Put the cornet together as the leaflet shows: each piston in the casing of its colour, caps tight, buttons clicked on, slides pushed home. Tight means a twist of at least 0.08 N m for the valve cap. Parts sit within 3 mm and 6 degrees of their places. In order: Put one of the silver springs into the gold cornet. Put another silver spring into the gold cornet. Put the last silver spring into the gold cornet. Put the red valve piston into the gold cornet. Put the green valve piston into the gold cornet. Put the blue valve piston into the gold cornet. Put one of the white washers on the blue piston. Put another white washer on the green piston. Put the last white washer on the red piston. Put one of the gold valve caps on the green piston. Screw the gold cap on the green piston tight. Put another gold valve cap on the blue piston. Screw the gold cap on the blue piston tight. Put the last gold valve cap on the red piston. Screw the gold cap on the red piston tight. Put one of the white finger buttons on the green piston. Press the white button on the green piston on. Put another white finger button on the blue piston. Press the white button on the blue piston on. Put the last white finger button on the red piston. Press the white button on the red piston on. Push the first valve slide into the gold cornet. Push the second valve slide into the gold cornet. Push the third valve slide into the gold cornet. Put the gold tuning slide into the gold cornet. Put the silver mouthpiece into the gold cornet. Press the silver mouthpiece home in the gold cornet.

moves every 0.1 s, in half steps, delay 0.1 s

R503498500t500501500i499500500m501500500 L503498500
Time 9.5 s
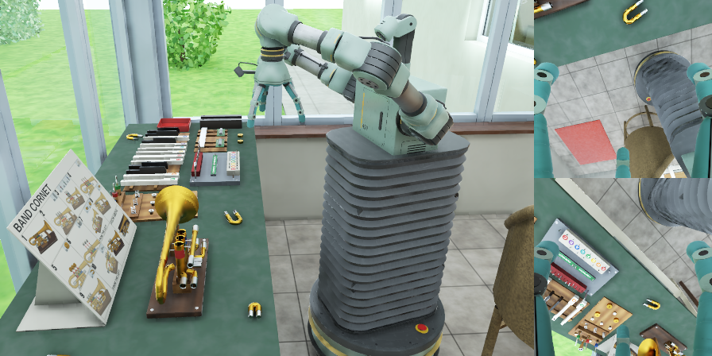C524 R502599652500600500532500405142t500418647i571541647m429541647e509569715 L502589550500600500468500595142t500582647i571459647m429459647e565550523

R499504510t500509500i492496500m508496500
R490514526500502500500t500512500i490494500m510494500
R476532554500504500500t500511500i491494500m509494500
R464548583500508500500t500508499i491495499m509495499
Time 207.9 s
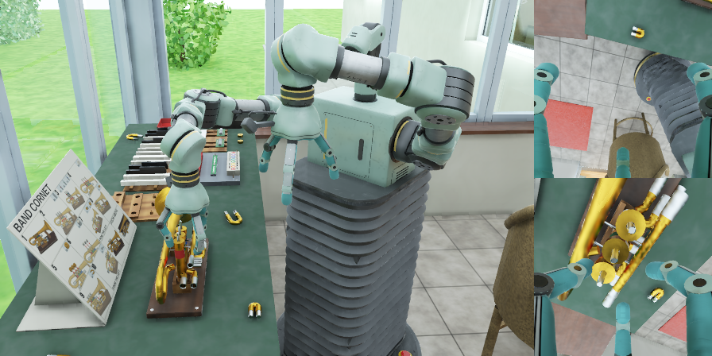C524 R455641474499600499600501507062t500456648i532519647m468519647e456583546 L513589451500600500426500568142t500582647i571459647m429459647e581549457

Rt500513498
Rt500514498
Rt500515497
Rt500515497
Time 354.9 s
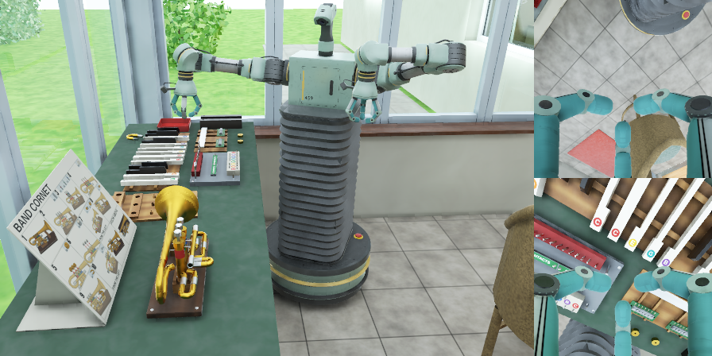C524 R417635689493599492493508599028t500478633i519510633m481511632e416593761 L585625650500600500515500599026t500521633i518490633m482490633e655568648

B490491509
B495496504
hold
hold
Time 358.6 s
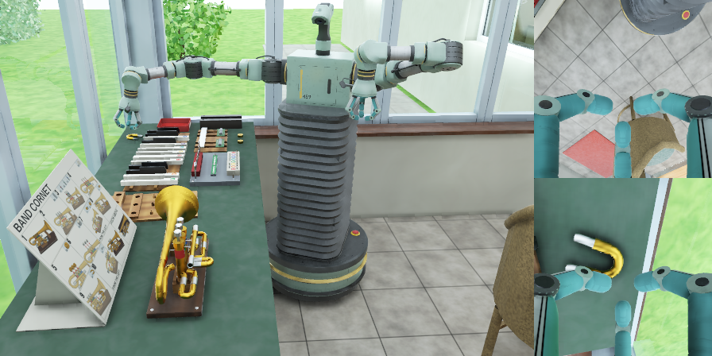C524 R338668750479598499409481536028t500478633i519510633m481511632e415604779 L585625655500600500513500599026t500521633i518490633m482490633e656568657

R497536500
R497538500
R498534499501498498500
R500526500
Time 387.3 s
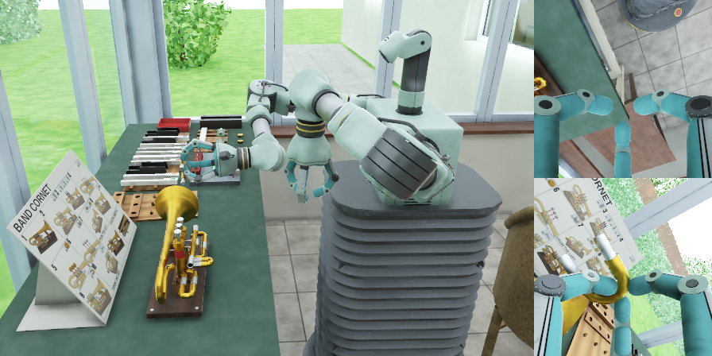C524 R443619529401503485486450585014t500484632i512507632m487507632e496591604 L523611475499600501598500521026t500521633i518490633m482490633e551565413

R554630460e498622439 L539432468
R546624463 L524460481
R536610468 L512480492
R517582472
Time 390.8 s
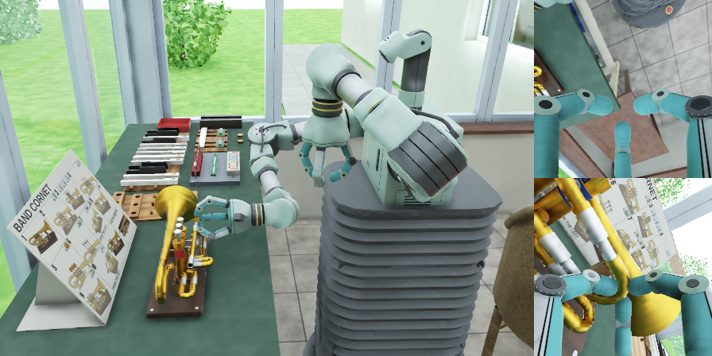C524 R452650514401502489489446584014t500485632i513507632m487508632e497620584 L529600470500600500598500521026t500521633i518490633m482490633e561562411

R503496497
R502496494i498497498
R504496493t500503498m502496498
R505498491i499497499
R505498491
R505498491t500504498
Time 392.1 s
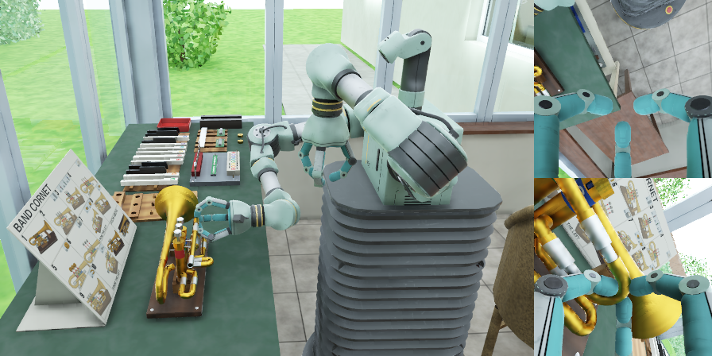C524 R452650513401502489490446584014t500486632i513508632m486509632e497620582 L529600470500600500598500520026t500521633i518490633m482490633e561562411

R505496488t500502498
R505496488t500503498i499497499m503495497
R508498485i497496498m504494496
R506498484t500504497i496495497m506492495
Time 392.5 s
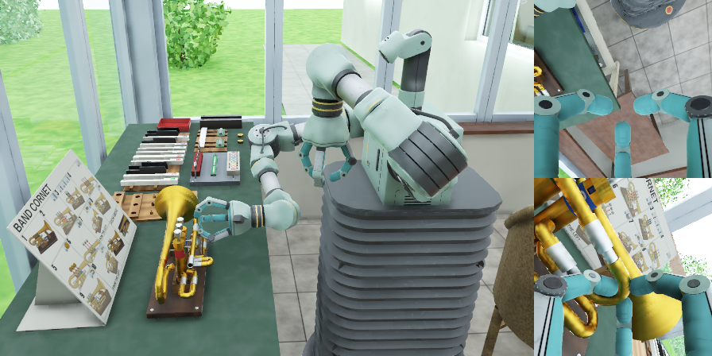C524 R452650512401502489490446584015t500486631i513508632m486510633e497620581 L529600470500600500598500521026t500521633i518490633m482490633e561562411

R506498484
R506498487
Ri496496497
Rt500504498m505492496
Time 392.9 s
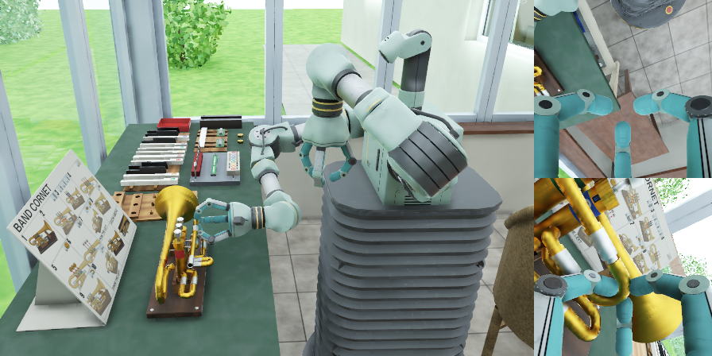C524 R452650510401502489490446584015t500486631i513508632m486510632e498621580 L529600470500600500598500520026t500521633i518490633m482490633e561562411

Ri497496498m504492496
hold
Rt500503498i497497498
R504498495t500502498i498497498m503493496
R504498493t500502499m503493497
R505498488
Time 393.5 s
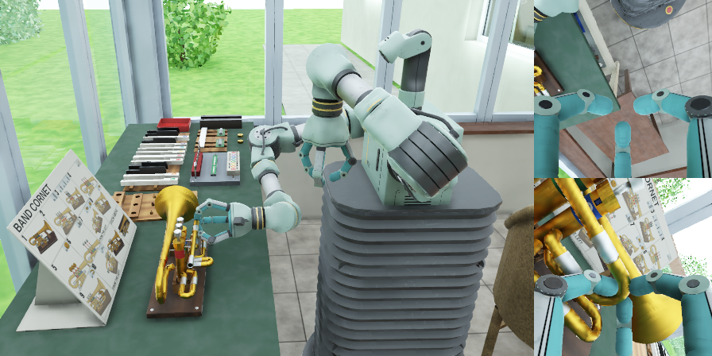C524 R452650509401502489490446584015t500486632i513508632m486509632e498621579 L529600470500600500598500521026t500521633i518490633m482490633e561562411

R505498486t500503498
R505498486i497497498m504493496
R506498484
R506498484
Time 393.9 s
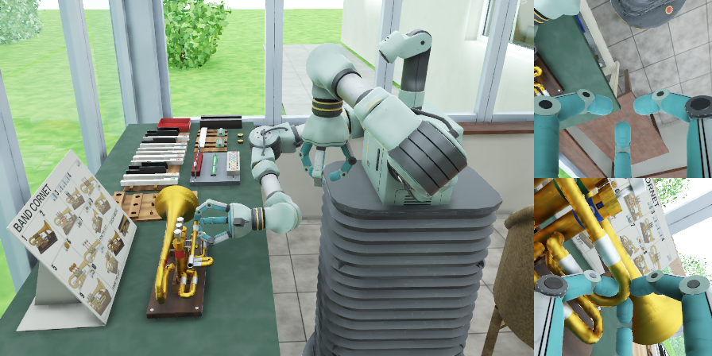C524 R452650509401502489490446584015t500486631i512509632m486510632e498621578 L529600470500600500598500520026t500521633i518490633m482490633e561562411

hold
Rt500503498m506490495
hold
Ri497494497m507489494
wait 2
Lt500502502i502499502m498499502
Lt500515511i514492511m487492511
Lt500535516i533481516m467481516
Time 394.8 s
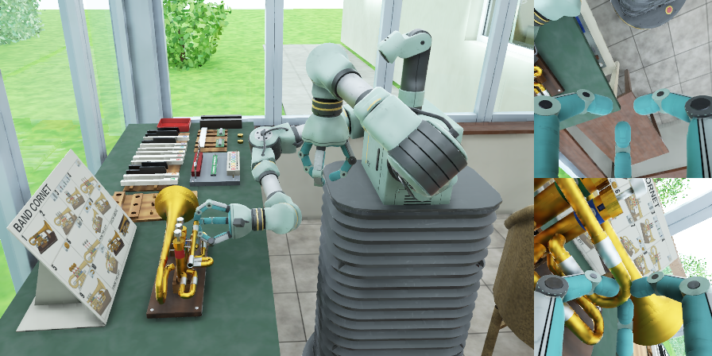C524 R452650508401502489490446584016t500487631i512510632m485512632e498621577 L529600470500600500598500520026t500521633i518490633m482489633e561562411

Lt500550512i546474512m454474512
Lt500542504i540477503m459477503
Lt500529498
hold
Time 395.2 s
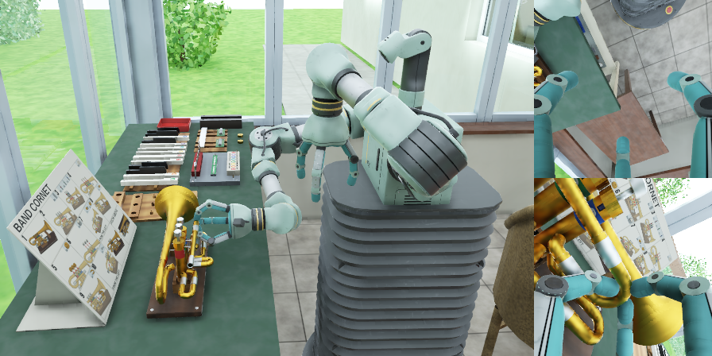C524 R452650508401502489490446584016t500487631i512510632m485512632e498621577 L529600470500600500598500521123t500569649i561465649m439465649e561562411

Li504498499
Lm499499500
R505498491t500501499i499497499m504495497 L498502490500494500500t500489500i492504500m508504500
R503498497t500501500i499500500m501500500 L491508476500482500500t500487500i489506500m511506500
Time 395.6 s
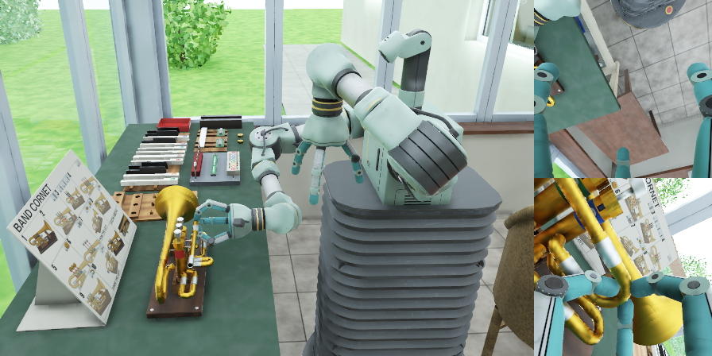C524 R452650508401502489490446584016t500487631i512510632m485512632e498621577 L529600470500600500598500521142t500582647i571459647m429459646e561562411

R502498501t500498500i501501500m499501500 L479516452500464500500m510506500
Rt500497500i503501500m498500500 L467524426500444500500t500493499i491505499m509505499
R503496505t500495500i504501500m496500500 L456532405499426502500t500494500i490506500m510506500
R505496512t500496500i504501500m497500500 L448538390499412502500t500495500i490506500m510506500
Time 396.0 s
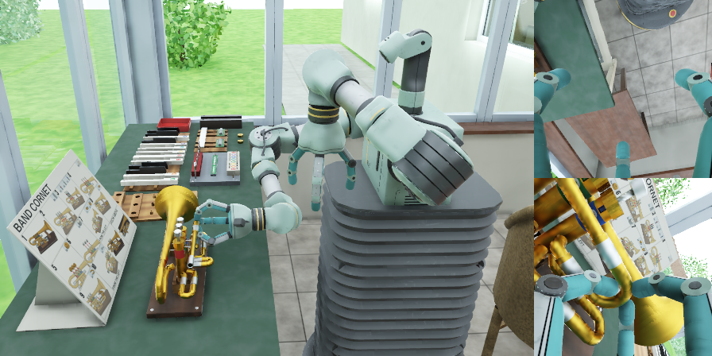C524 R453650508401502489489446584019t500485631i512511632m484514633e498621578 L526602463500600500593500537121t500569647i559466647m441466647e563565408

R517496517m497500500 L442542382499404502500t500494500i489506500m511506500
R532498518m498500500 L440544378499400502500t500493500i490506500m510506500
R548494524493494499500t500498501i502499500m501498500 L441546376497400500500t500492500i490506500m510506500
R558488540477480496500t500498501m501497500 L440546375497400500500t500492500i490506500m510506500
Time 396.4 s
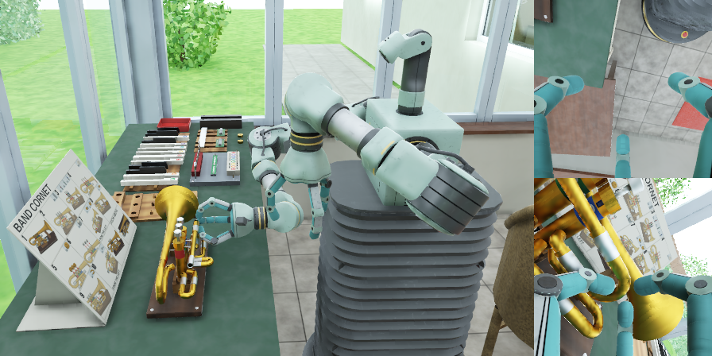C524 R454650509401502489489446584025t500482631i516512632m481514633e498622580 L518608447500600501568499574099t500562647i548472647m452472647e568574403

R559480563458464490500t500498501 L443544378497404500500t500492500i490506500m510506500
R558474583444450485500i501499501m500498500 L445540384497408500500t500491500i490506500m510506500
R556470597440440477500 L453532402499422502500t500491500i490506500m510506500
R555468604447430469500 L463526424499438502500t500489500i489506500m511506500
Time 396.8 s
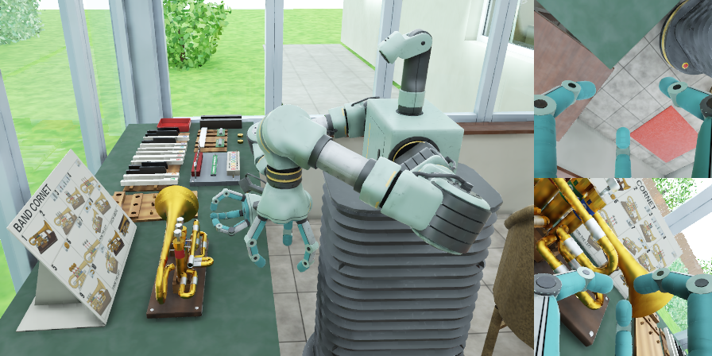C524 R464647517404503472473464589026t500479632i518511632m482512633e496621595 L506617424501600501511499599072t500551647i535480647m465480647e569581401

R556466606459426464500t500499500e530334681 L476516449499458502500t500488500i495503500m505503500
R557466601473426461500e553322664 Lt500488500i495503500m505503500
R554468596486430458500e573328647 L496500489t500487500
R550472589499438459500e588358636 Lt500495498i491505497m509505497
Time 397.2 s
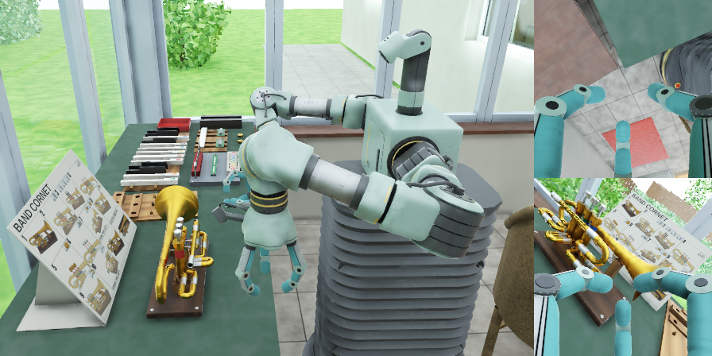C524 R473642533424506436436495576027t500479632i518511633m481511633e500598625 L501621413500600501482499598049t500537647i527485647m474485647e567583401

R545476582509444463500e599400633 Lt500482493i475514488m524514488
R543478575515450465500e603440628 Lt500494498i494503498m506503498
R532482563517460472500e589466602 Lt500486496i488507494m512507494
R523486550517472478500 Lt500507504i514492506m486492506
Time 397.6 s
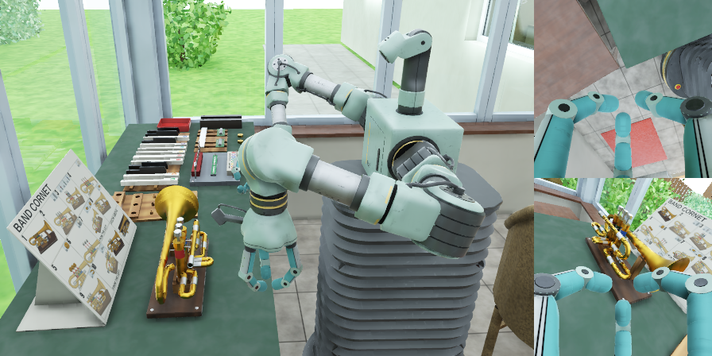C524 R482638545452520415415512551027t500478632i518511633m481511633e515579647 L501621412500600500481500598014t500521643i510494640m490494640e567583401

R518490534515480483500
R515490529515486486500e543522551
R510494525515490489500e541558560 Lt500503501
R509492526515490489500e542596567
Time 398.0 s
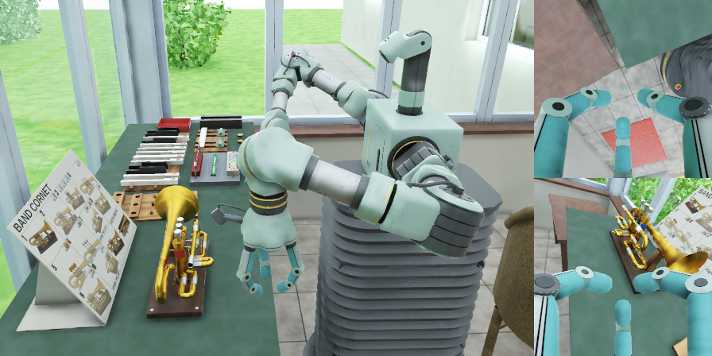C524 R486637552468532411410518539027t500478632i518511633m481511633e525577658 L501621412500600500481500598036t500527646i522487646m478487646e567583401

R513490530513488488500e541606560
R516488533513486488500e537586549
R527484539520484483500e530542529
R538476557539484473500
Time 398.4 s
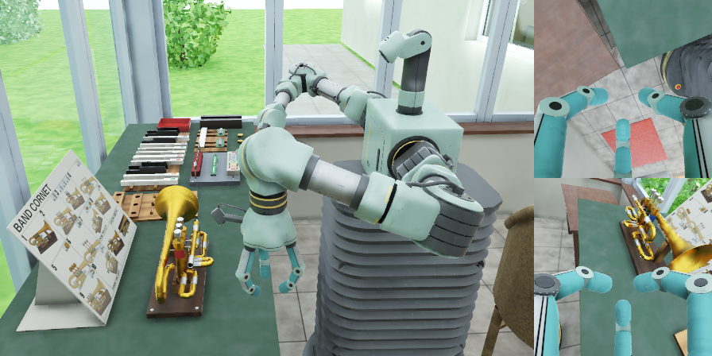C524 R487636557475541412409521536027t500478632i518511633m481511633e532591668 L501621413500600500481500598039t500528647i523486646m476486646e567583401

R551466575561486464500
R560460590577494458500
R561462594584504459500
R561464594587518465500
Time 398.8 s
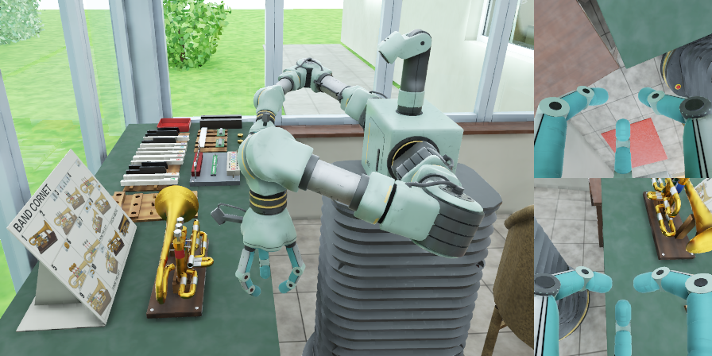C524 R494633568491567426410527535027t500478632i518511633m481511633e537584670 L501621413500600500481500598039t500528647i523486646m476486646e567583401

R558466591587528470500
R557466587586540478500e513370440
R553470579580546485500
R544474565566544492500e508410443
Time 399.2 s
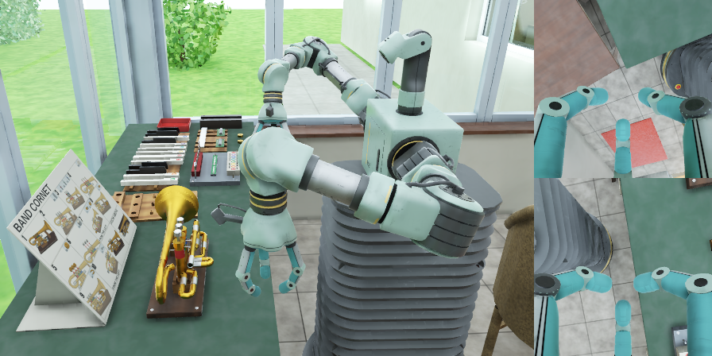C524 R504628584500594466421521558027t500478632i518511633m481511633e540564664 L501621413500600500481500598039t500528647i523486646m476486646e567583401

R533482550551536494500e497446458
R520490531531522498500
R510494516
L502496504
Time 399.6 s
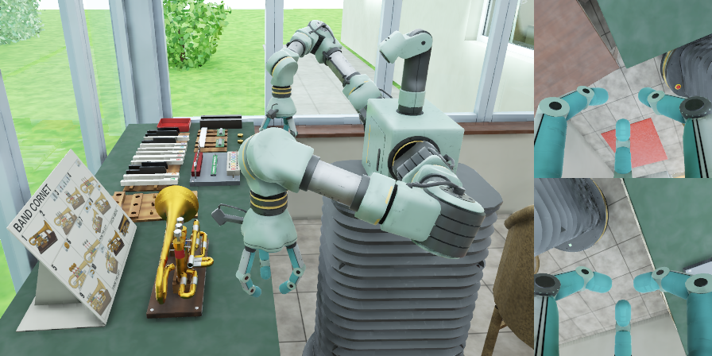C524 R510625593500600498436502577027t500478632i518511633m481511633e541553657 L501621412500600500481500598039t500528647i523486646m476486646e567583401

hold
hold
hold
hold
R502500501
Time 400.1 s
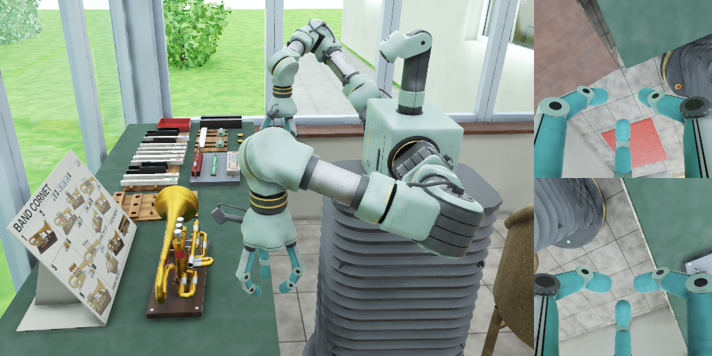C524 R510625594500600500437500578027t500478632i518511633m481511633e541552656 L501621413500600500481500598039t500528647i523486646m476486646e567583401

R502502501
hold
R502500501
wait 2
B500500499
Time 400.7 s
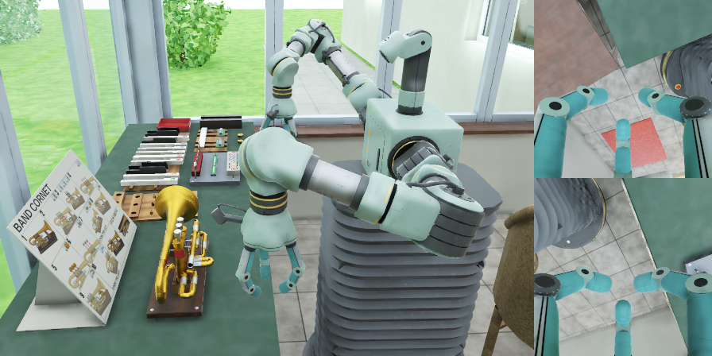C524 R510625594500600500437500578027t500478632i518511633m481511633e541552656 L501621413500600500481500598039t500528647i524486646m476486646e567583401

B502499494
B505497486
B509494477
R499500504498500499500 B512492468
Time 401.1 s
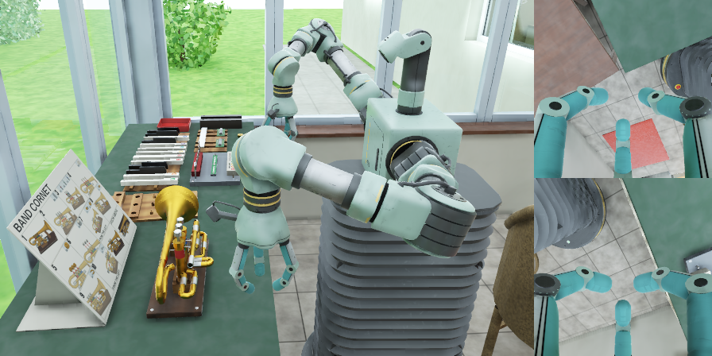C524 R511625597500600500439500579027t500478632i518511633m481511633e542552658 L496621416500600501484499599039t500528647i523486646m476486646e564583402

B515489459
B517487451
B520486443
B522484437
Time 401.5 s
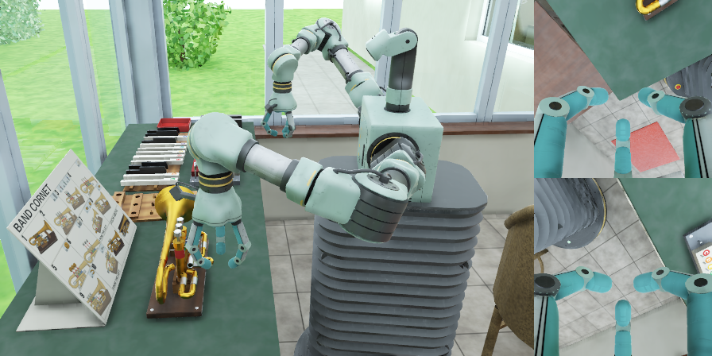C524 R511625612500600500450500586027t500478632i518511633m481511633e549553668 L474621434500600500496500600039t500528647i524486646m476486646e542582411

B524482431
B526481426
B527480421
B528479418
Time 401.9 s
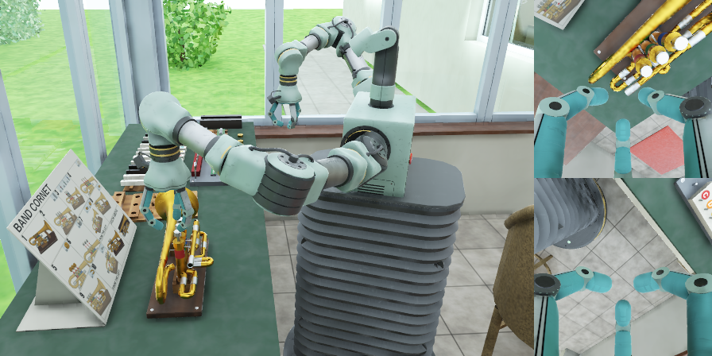C524 R517625636500600500468500595027t500478632i518511633m481511633e565552682 L445621469500600500517500599039t500528647i524486646m476486646e508582432

B529478416
B530477415
B529477415
B529478415
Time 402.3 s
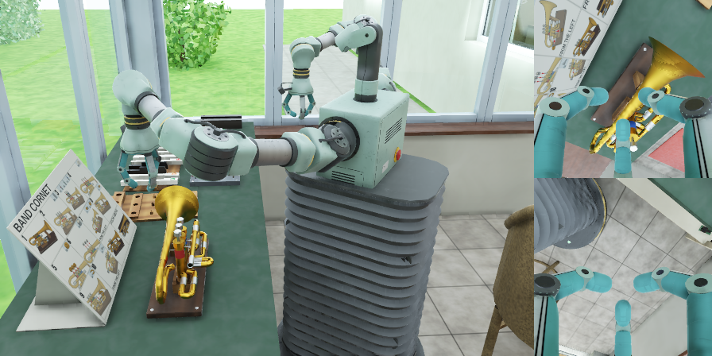C524 R531625662500600500493500600027t500478632i518511633m481511633e588552695 L420621518500600500541500591039t500528647i524486646m476486646e472582466

B528479417
B528479420
B526480424
B525481428
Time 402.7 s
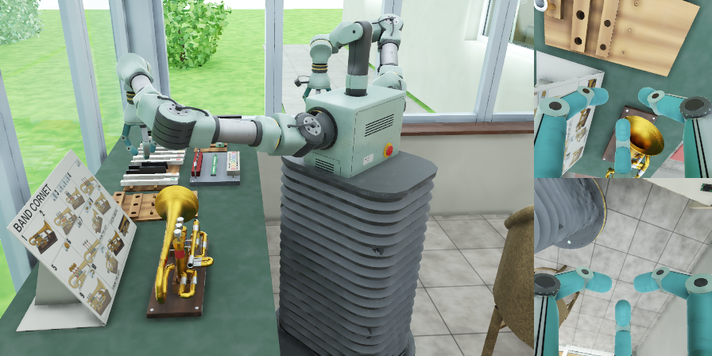C524 R550625684500600500516500599027t500478632i518511633m481511633e614552702 L408621570500600500561500579039t500528647i524486646m476486646e446583507

B523483434
B521485440
B518487447
B516489455
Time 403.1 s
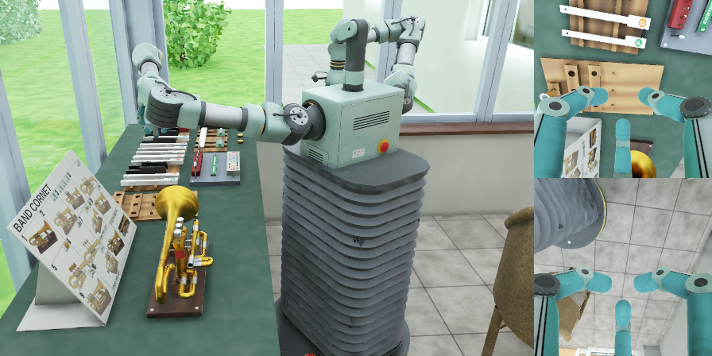C524 R568625697500600499535501594027t500478632i518511633m481511633e635552703 L408621613500600500575500566039t500528647i524486646m476486646e432583545

B513491464
B510493472
B507495481
B504498490
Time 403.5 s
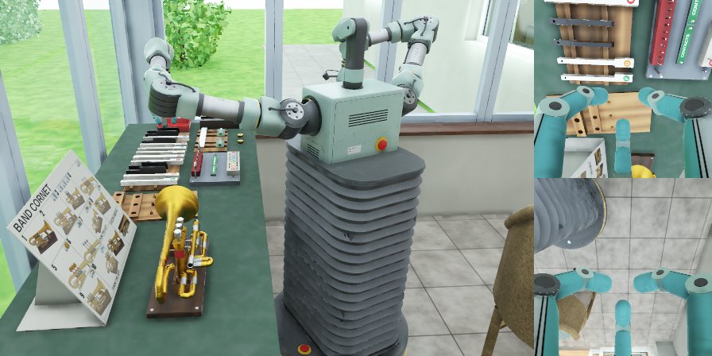C524 R579625703500600500544501590027t500478632i518511633m481511633e647552702 L411621635500600500581500558039t500528647i524486646m476486646e428583568

hold
hold
hold
hold
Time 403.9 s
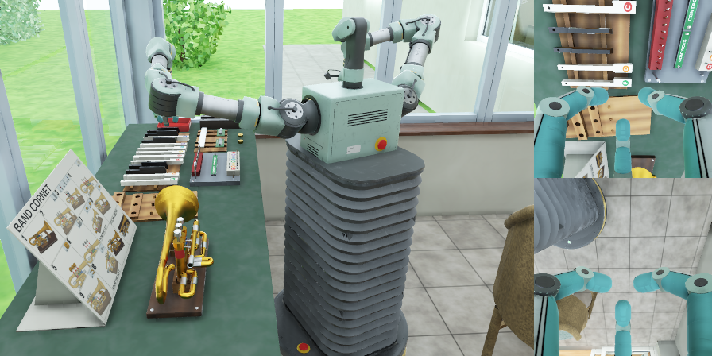C524 R580625703500600500545500589027t500478632i518511633m481511633e649552701 L411621637500600500582500558039t500528647i524486646m476486646e428583571

hold
hold
hold
hold
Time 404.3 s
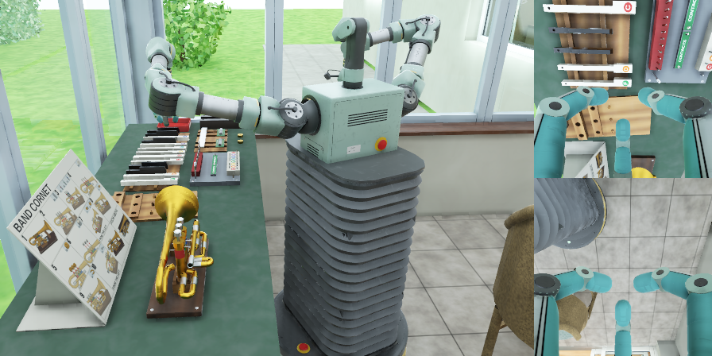C524 R580625703500600500545500589027t500478632i518511633m481511633e649552701 L411621637500600500582500558039t500528647i524486646m476486646e427583572

L492502485500490500500
L480506469500478500500
L460514446500462500500
L446520425500448500500
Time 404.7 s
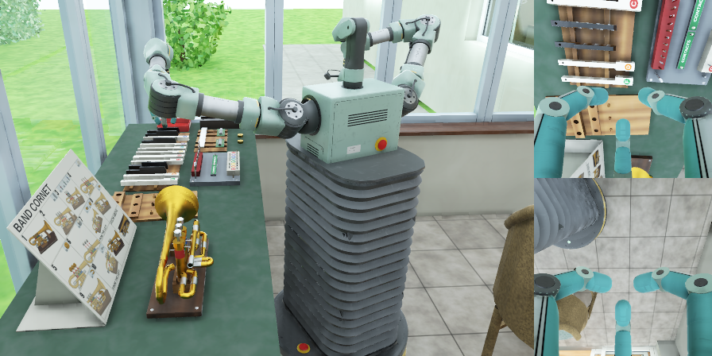C524 R580625703500600500545500589027t500478632i518511633m481511633e649552701 L409622634500600500577500563039t500528647i524486646m476486646e427583570

L432528408500436500500
L423532397500426500500
L419534392499422502500
L418534390499420502500
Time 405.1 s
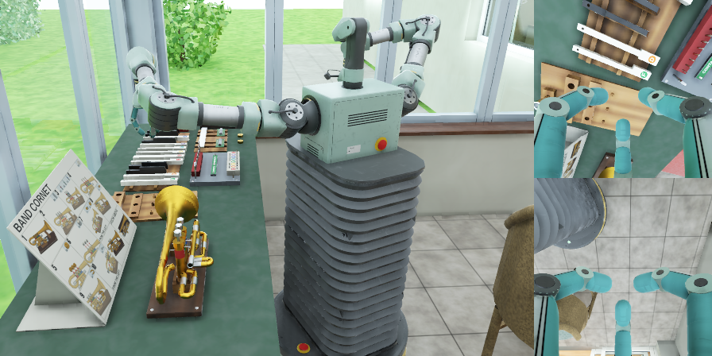C524 R580625703500600500545500589027t500478632i518511633m481511633e649552701 L397627620501600501550499587039t500528647i524486646m476486646e428590562

L418534390499420502500
L418534390499420502500
L418534390499422502500
L418534390499422502500
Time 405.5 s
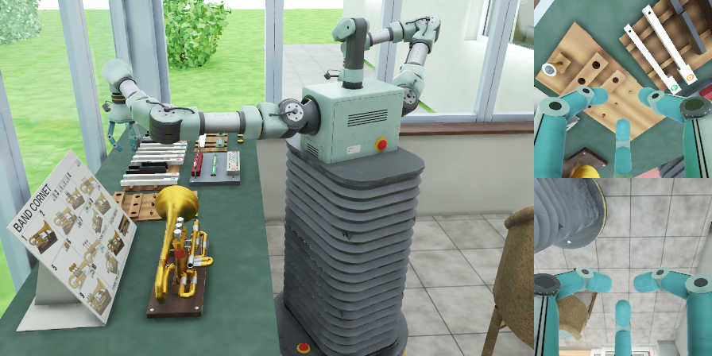C524 R580625703500600500545500589027t500478632i518511633m481511633e649552701 L382633602501600501506499600039t500528647i524486646m476486646e430597555

L418534390499422502500
L421534393499422502500
L432538408499432502500
L447544427499446502500
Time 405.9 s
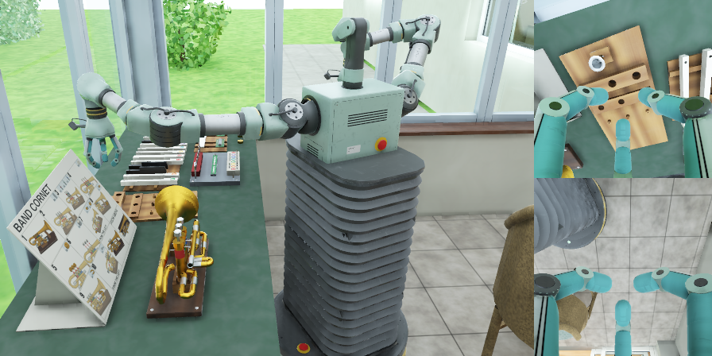C524 R579625703500600500545500589027t500478632i518511633m481511633e649552702 L368640584501600501461500592039t500528647i524486646m476486646e430599554

L467546455499466502500
L483546474
L495532490
hold
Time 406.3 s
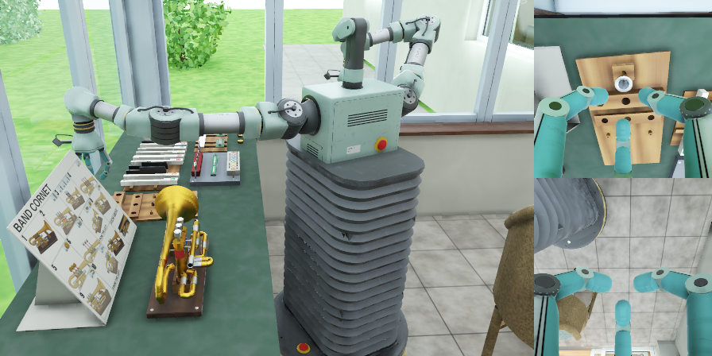C524 R579625703500600500545500589027t500478632i518511633m481511633e649552702 L362648576501600500444500583039t500528647i524486646m476486646e429599556

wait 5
L504494498
hold
hold
hold
L503510500
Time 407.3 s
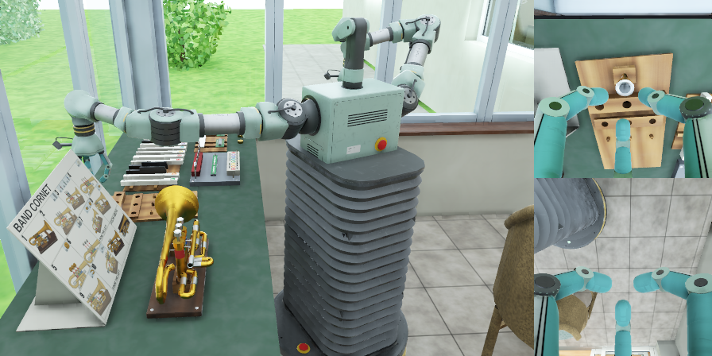C524 R580625703500600500545500589027t500478632i518511633m481511633e649552702 L362650576500600500444500583039t500528647i524486646m476486646e429600556

L502524501
L502536501
L502538501
L503534500
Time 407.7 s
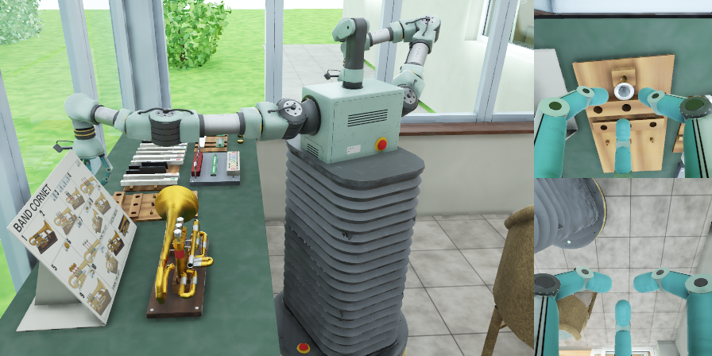C524 R580625703500600500545500589027t500478632i518511633m481511633e649552702 L362653576500600500444500583039t500528647i524486646m476486646e429600556

L503526500
L503520500
L503518500t500496500i497502500m503502500
L503512500t500495500i496502500
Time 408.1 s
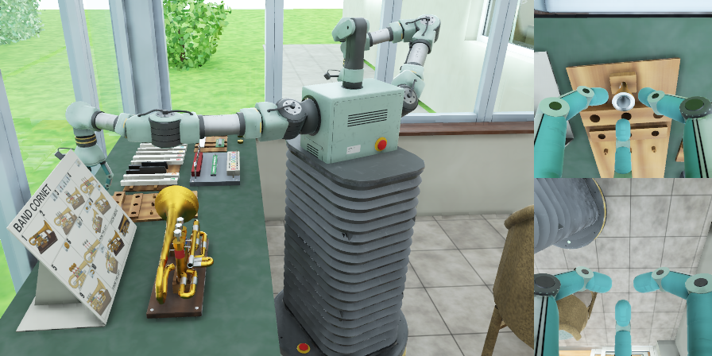C524 R579625703500600500545500589027t500478632i518511633m481511633e649552702 L362659577500600500444500583039t500528647i524486646m476486646e429601556

L503506497t500495500i496502500m504502500
Lt500495500i496502500m504502500
Lt500495500i496502500m504502500
Lt500495500i496502500m504502500
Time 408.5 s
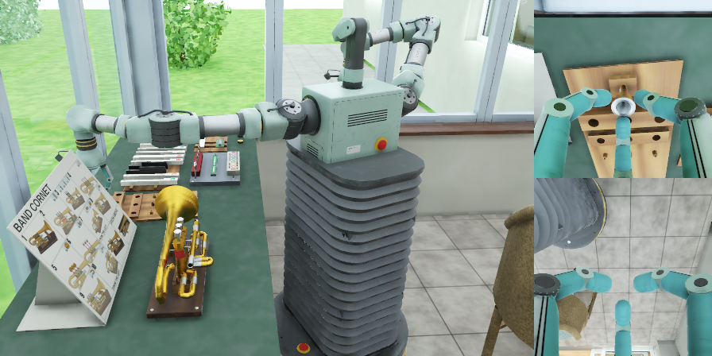C524 R579625703500600500545500589027t500478632i518511633m481511633e649552702 L362661576500600500444500583029t500522647i520488646m480488646e429602556

Lt500495500i496503500m504502500
Lt500499500i499501500m501501500
Lt500495497i493504496m507504496
Lt500490495i487508493m513508493
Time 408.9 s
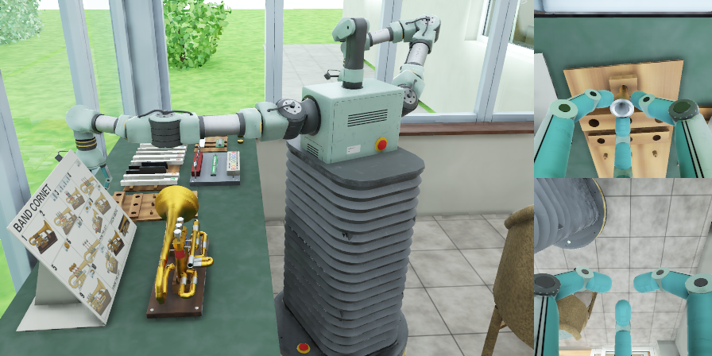C524 R580625703500600500545500589027t500478632i518511633m481511633e649552702 L362661576500600500444500583024t500519647i517490647m482490647e429602556

Lt500487494i484510491m516509491
Lt500488494
L504496501
hold
